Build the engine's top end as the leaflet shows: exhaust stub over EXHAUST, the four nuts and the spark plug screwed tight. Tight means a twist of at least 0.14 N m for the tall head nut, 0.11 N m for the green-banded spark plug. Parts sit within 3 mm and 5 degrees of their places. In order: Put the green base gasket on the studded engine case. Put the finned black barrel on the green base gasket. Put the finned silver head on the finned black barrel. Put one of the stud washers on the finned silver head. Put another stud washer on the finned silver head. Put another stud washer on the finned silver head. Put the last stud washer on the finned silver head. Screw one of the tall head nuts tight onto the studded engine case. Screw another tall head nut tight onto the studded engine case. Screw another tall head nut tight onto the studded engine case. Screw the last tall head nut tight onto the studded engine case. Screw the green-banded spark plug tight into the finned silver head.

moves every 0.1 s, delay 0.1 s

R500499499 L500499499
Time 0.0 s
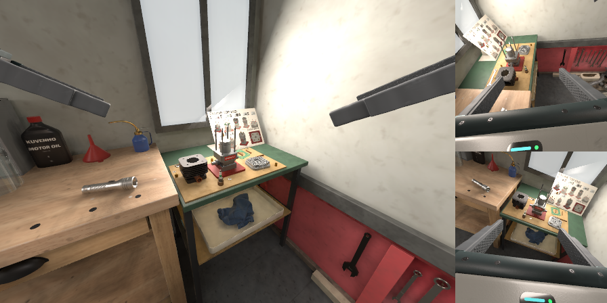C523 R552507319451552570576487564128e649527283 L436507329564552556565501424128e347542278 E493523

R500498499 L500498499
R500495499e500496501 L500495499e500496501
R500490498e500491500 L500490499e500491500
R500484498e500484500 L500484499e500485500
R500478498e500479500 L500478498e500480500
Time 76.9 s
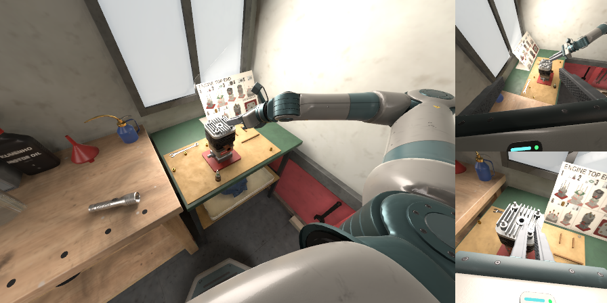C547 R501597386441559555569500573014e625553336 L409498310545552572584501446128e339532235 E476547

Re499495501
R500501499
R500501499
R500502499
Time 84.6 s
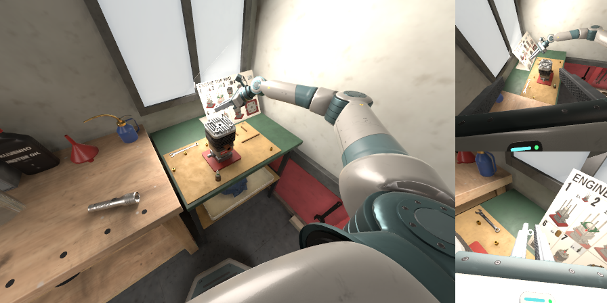C547 R484607433425558532539499592014e598558355 L409497310545552572584501446128e339532234 E476547

R509466461499516501500e531469486
R508468457499515501500e527488485 Le500501502
R509470453499516501500e524502485 Le500502502
R510468450500517501500e521504486
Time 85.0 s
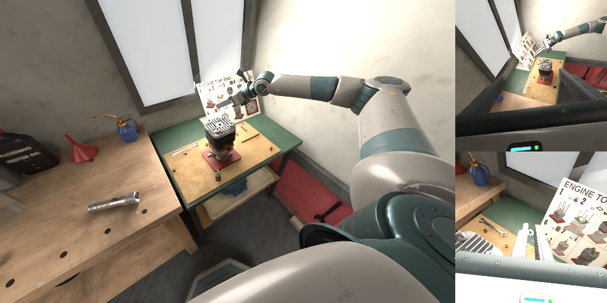C547 R487597420432558544554500584014e608552349 L409497310545552572584501446128e339532235 E476547

R511466447500518501500
R509475452500517501500
R507489461500514500500
R505501475500509500500
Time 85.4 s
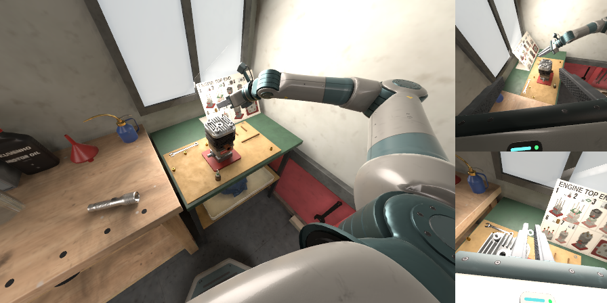C547 R490588405441558556569500572014e613552346 L409497310545552572584501446128e339532235 E476547

hold
R502502495
hold
hold
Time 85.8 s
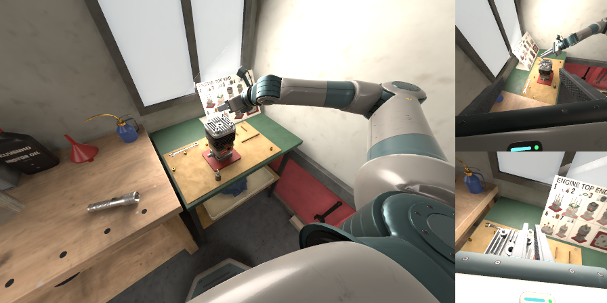C547 R491589402443558559572500570014e613553346 L409497310545553572584501446128e339532235 E476547

hold
R501502497
R502505496
R503507496
R502507497
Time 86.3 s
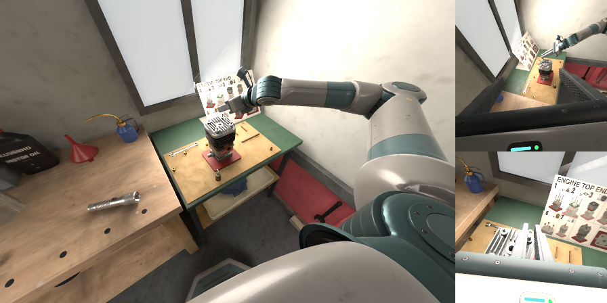C547 R491590401443558559572500570014e613553346 L409497310545552572584501446128e339532235 E476547

hold
R500502499
hold
hold
